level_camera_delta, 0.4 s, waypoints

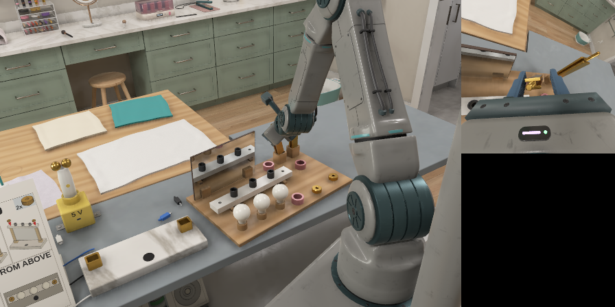R 98 587 1099, -18 56 81, 72 -48 50, 46. Camera 759, -3 51 86, 100 5 0

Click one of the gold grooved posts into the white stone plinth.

R498505505500500500500
